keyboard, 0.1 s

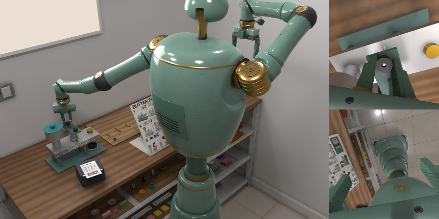R 362 531 1497, 0 100 0, 68 0 -74, 110. L -551 913 1534, 0 100 0, 98 0 19, 24. Base. Camera 1113, -1 48 87, 100 3 0

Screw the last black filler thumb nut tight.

L> e13 x7
